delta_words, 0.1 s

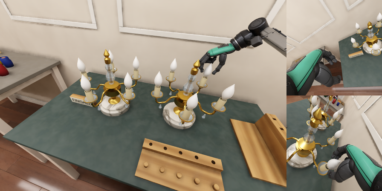R 339 268 521, -3 100 -2, -91 -2 42, 40, tips 15 19 124, 24 75 125, 6 74 125, -10 40 66, -21 39 58. L -431 53 284, 0 100 0, 4 0 -100, 43, tips 15 -18 124, 24 -76 125, 6 -76 125, -10 -40 66, -21 -39 59. Base. Head -14 32. Camera 516, 3 65 76, 100 -4 0

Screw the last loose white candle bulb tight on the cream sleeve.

R left 1 cw 1 close 8t500504500i500495500m500496500r500500500l500500501 L right 0 close 1t500500500i500500500m500500500r500500500l499500500 B500500500
